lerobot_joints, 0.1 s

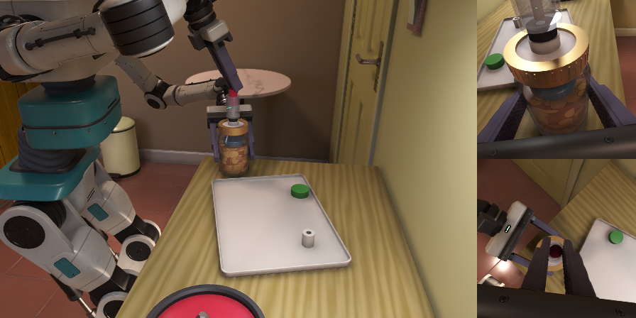R joints 103 31 -82 115 -96 85 60, 459 -40 237, 40 19 -90, 43 -90 0, 19. L joints 27 21 -36 97 80 -63 128, 456 -55 49, 8 -88 -47, -100 -9 0, 83. Torso joints 313. Camera 451 -967 481, 2 90 -44, 100 -2 -1
{"right_j1.pos": 102.8, "right_j2.pos": 30.8, "right_j3.pos": -82.0, "right_j4.pos": 115.4, "right_j5.pos": -96.5, "right_j6.pos": 85.2, "right_j7.pos": 60.1, "right_grip.pos": 15, "left_j1.pos": 26.8, "left_j2.pos": 21.3, "left_j3.pos": -35.9, "left_j4.pos": 97.1, "left_j5.pos": 79.8, "left_j6.pos": -63.3, "left_j7.pos": 128.0, "left_grip.pos": 65, "t1.pos": 312.6}

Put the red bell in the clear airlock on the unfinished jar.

{"right_j1.pos": 101.7, "right_j2.pos": 31.0, "right_j3.pos": -82.8, "right_j4.pos": 116.1, "right_j5.pos": -98.0, "right_j6.pos": 84.4, "right_j7.pos": 60.6, "right_grip.pos": 23, "left_j1.pos": 26.7, "left_j2.pos": 21.3, "left_j3.pos": -35.9, "left_j4.pos": 97.1, "left_j5.pos": 79.8, "left_j6.pos": -63.2, "left_j7.pos": 127.9, "left_grip.pos": 64, "t1.pos": 312.7}
